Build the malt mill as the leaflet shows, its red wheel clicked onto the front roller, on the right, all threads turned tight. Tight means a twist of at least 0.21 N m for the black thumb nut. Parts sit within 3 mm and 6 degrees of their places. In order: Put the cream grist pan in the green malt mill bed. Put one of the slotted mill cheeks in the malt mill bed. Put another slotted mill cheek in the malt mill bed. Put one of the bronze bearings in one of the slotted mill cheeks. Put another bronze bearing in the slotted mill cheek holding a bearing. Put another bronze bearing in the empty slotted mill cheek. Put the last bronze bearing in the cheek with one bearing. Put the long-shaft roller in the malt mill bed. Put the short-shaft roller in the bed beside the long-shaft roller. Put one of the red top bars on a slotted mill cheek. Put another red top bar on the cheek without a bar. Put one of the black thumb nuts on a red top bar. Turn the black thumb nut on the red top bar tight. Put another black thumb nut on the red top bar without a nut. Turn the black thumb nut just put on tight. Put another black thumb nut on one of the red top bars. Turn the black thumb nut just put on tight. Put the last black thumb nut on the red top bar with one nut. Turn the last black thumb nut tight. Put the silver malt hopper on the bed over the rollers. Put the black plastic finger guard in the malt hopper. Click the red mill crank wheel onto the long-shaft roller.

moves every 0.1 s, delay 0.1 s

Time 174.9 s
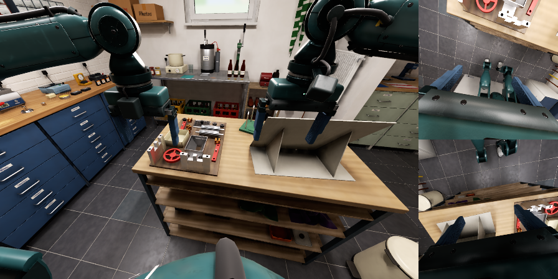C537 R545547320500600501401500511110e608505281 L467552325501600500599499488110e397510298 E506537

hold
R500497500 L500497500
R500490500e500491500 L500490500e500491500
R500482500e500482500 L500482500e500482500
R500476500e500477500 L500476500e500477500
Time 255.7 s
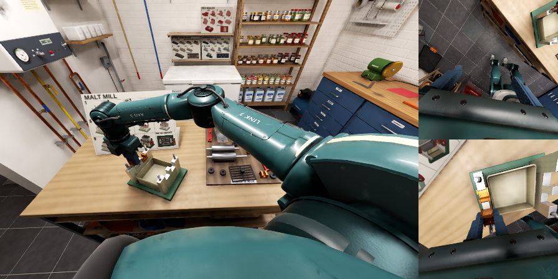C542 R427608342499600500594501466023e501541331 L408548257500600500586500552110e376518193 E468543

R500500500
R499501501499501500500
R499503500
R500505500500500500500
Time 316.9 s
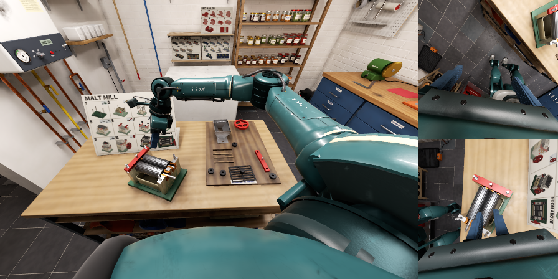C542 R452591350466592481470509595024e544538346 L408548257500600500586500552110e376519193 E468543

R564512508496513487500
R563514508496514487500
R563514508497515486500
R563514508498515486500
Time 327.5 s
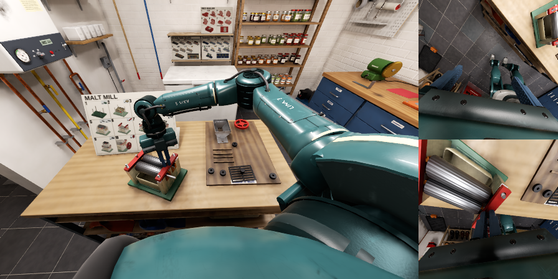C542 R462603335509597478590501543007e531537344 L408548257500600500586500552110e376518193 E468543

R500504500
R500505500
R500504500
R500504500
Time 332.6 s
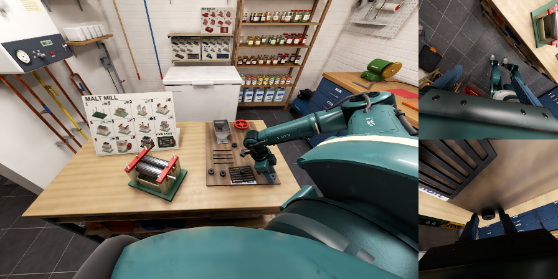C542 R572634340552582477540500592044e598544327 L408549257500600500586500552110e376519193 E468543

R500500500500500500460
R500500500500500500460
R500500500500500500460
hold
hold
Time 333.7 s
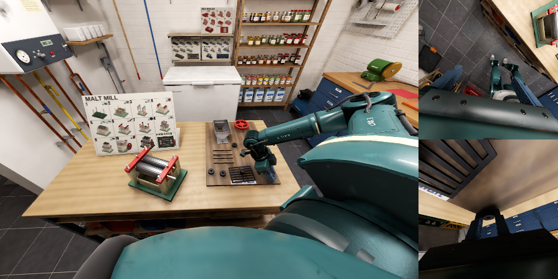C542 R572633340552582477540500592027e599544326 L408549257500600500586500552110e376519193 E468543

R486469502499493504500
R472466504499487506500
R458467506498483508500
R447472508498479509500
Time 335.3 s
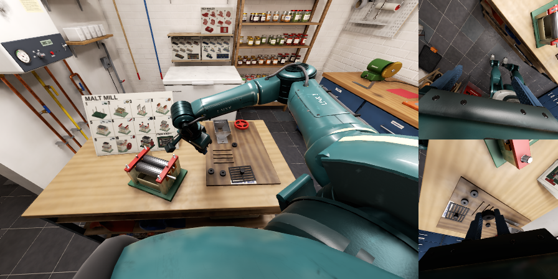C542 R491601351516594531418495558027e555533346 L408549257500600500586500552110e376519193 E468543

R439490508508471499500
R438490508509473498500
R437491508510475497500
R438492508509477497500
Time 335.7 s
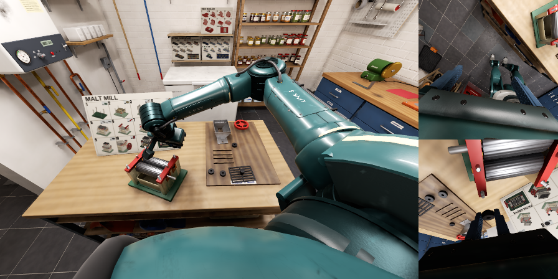C542 R465597355502589545402493518027e535530345 L408549257500600500586500552110e376519193 E468543

R441494507508480497500
R451498506507485498500
R462503505506490498500
R477507503503495499500
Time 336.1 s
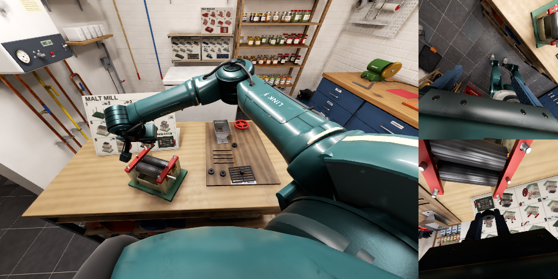C542 R440594358491583555401498488027e516530339 L408549257500600500586500552110e376519193 E468543

R490509501501498500500
R498506501
hold
R501500501500500500500
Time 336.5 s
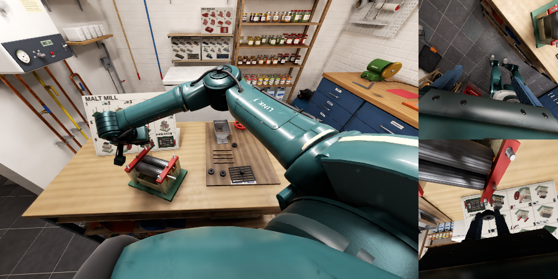C542 R433597359489582557402499482027e511533337 L408549257500600500586500552110e376519193 E468543

hold
hold
R500503501501500500500
R501505501
R501506501501500499500
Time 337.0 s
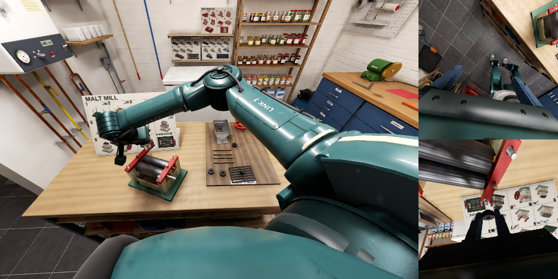C542 R433597359489581557402499482027e511533337 L408549257500600500586500552110e376519193 E468543

R501505501
R500505500
R500506500
R500506500
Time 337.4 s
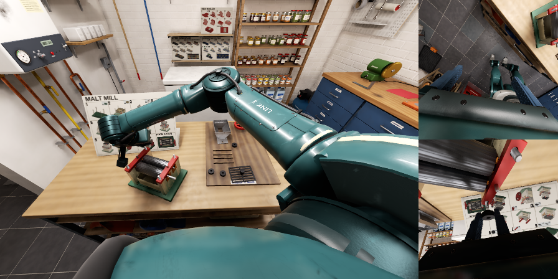C542 R434599359490581558402500482027e510534337 L408549257500600500586500552110e376519193 E468543

R500506500
R500505500
R500506500
R500506500
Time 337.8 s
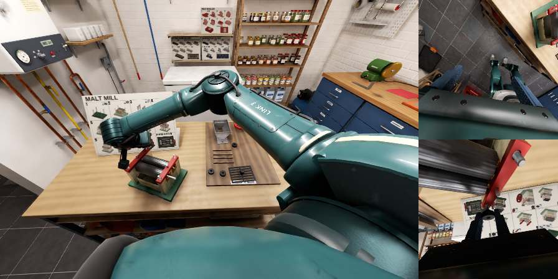C542 R434602360490581558402500482027e510535337 L408549257500600500586500552110e376519193 E468543

R500506500
R500505500
hold
R500502499
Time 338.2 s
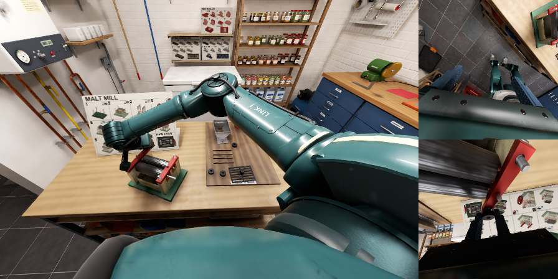C542 R434604360490581558402500482027e510537336 L408549257500600500586500552110e376519193 E468543

hold
hold
R500500500
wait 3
R500500500500500500511
hold
hold
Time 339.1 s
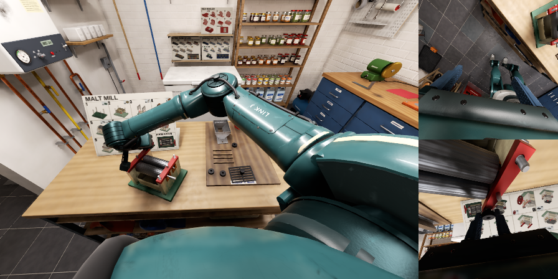C542 R433604360490581558402500482033e510537336 L408549257500600500586500552110e376519193 E468543

hold
R500500500499500500500
R500501500496500499500
R500502499491500498500
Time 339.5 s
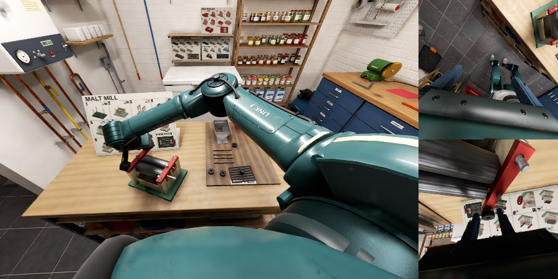C542 R433604360490582557402500482038e510537336 L408549257500600500586500552110e376519193 E468543

R500501499485500498500
R501501500480500497500
R501501500476500496500
R500502499475500495500
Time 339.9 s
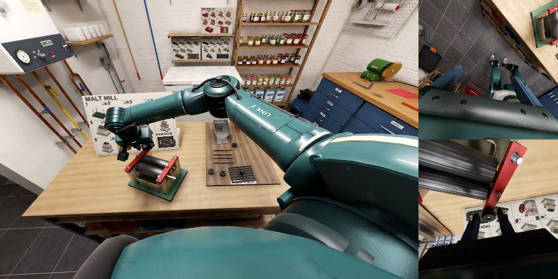C542 R434605360493593536402500482038e511538337 L408549257500600500586500552110e376519193 E468543

R500503499477500496500
R500503499482500497500
R500502499488500498500
R500501499493500499500
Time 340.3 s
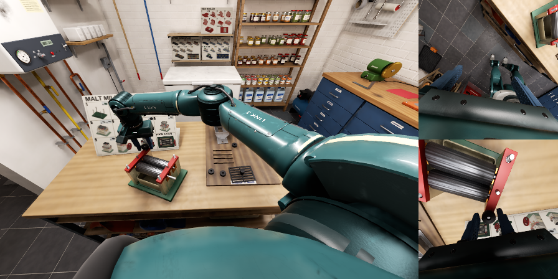C542 R434606359498600505402499482038e506542334 L408549257500600500586500552110e376519193 E468543

hold
R500500500499500500500
hold
hold
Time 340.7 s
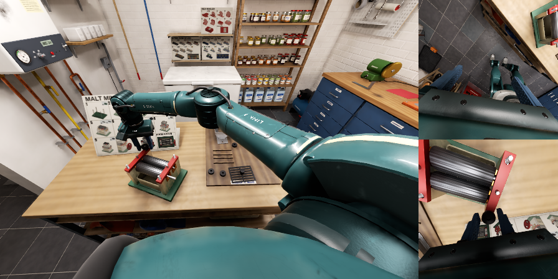C542 R434606359499600500402499482038e504543333 L408549257500600500586500552110e376519193 E468543

R500500500500500500462
hold
hold
hold
hold
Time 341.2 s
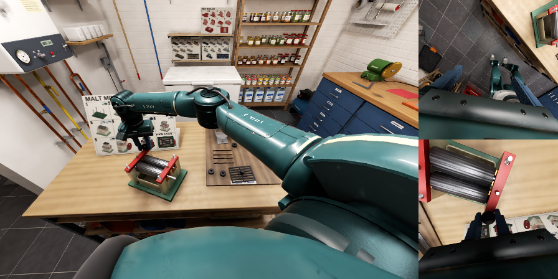C542 R434606359499600500402499482028e504543333 L408549257500600500586500552110e376519193 E468543

hold
R501500501500505500500
R501500501500524500500
R501500501500543499500
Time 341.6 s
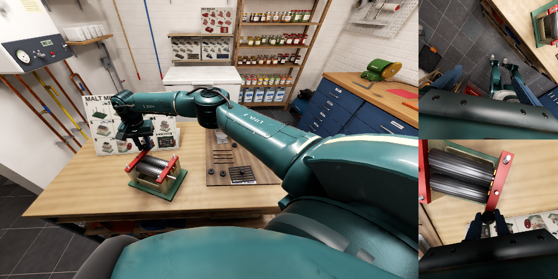C542 R434606359499600500401499489027e504543333 L408549257500600500586500552110e376519193 E468543

R501500501500551499500
R501500501500553500500
R501500501500553500500
R501500501500553500500
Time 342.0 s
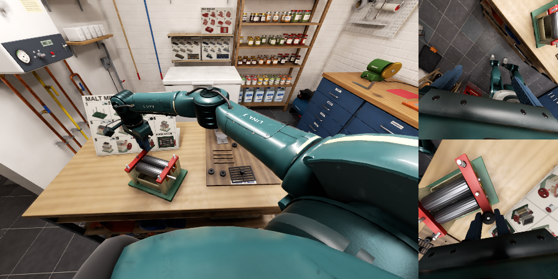C542 R433606359499600500420499560027e504543333 L408549257500600500586500552110e376519193 E468543

R502500501500553500500
R502500500500553499500
R502500500500553499500
R502500500500553500500
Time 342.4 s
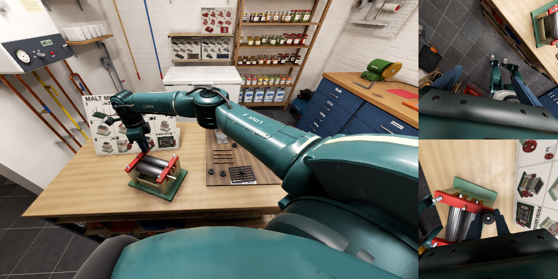C542 R433606359499600501486499599027e504543332 L408549257500600500586500552110e376519193 E468543

R502500500500553500500
R502500500500553499500
R502500499500553499500
R502500499500553500500
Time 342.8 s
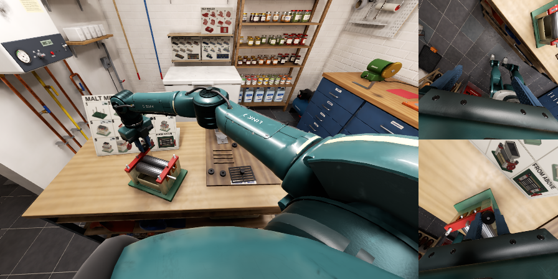C542 R433606359499600501560500580027e504543332 L408549257500600500586500552110e376519193 E468543

R502500499500553500500
R502500499500553500500
R501500499500552500500
R501500498499552500500
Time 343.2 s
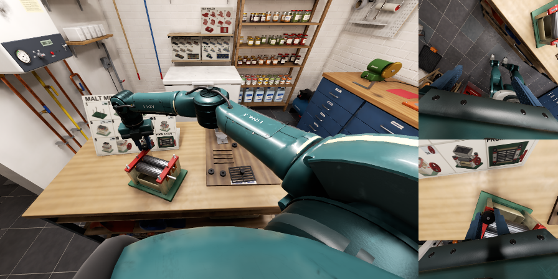C542 R434606360499600501599501514027e504543333 L408549257500600500586500552110e376519193 E468543

R501500498499553500500
R501500498500553500500
R500500499500553500500
R500500499500553500500
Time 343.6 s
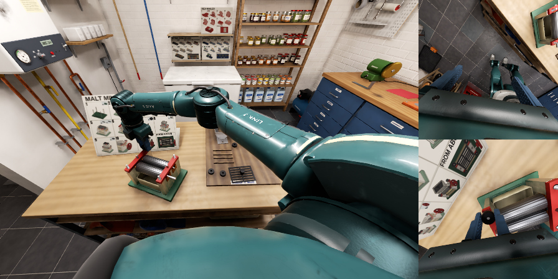C542 R434606359499600501580501440027e504543332 L408549257500600500586500552110e376519193 E468543

R500500499500552501500
R500500499500547501500
R500500499500529500500
R500500499500510500500
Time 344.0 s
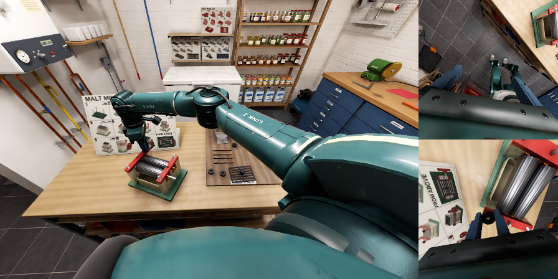C542 R434606359499600501521501402027e504543333 L408549257500600500586500552110e376519193 E468543

hold
hold
R500500500500500500510
R500500500500500500508
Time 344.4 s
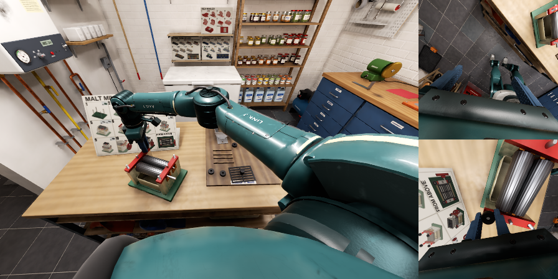C542 R434606359499600501517501401028e504543333 L408549257500600500586500552110e376519193 E468543

hold
R500500500
R500500500500494500500
R500500500500475500500
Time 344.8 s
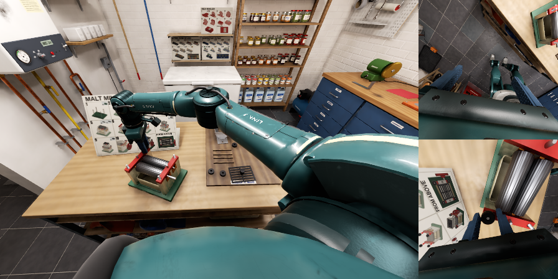C542 R434606359499600501518501402035e504543333 L408549257500600500586500552110e376519193 E468543

R500500500500456500500
R500500500500446500500
R500500500500445500500
R500500500500445500500
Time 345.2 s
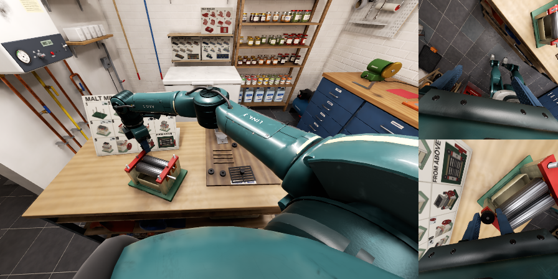C542 R434606359499600501574501433035e504543333 L408549257500600500586500552110e376519193 E468543

R500500500500445500500
R500500500500445500500
R500500500500444500500
R500500500500445500500
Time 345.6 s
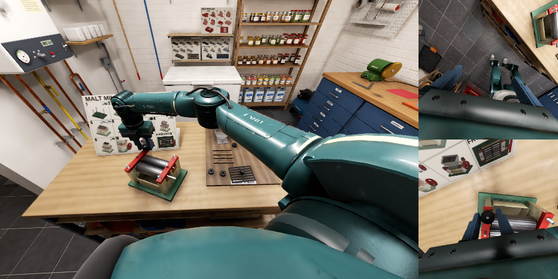C542 R434606359499600501600501508035e504543333 L408549257500600500586500552110e376519193 E468543

R500500500500445500500
R500500500500445500500
R500500500500445500500
R500500500500445500500
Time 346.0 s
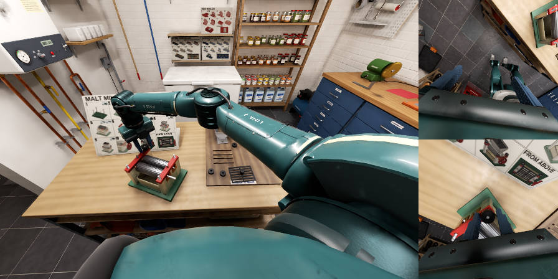C542 R434606359499600501562500579035e504544333 L408549257500600500586500552110e376519193 E468543

R500500500500445500500
R500500500500445500500
R500500500500444500500
R500500500500444500500
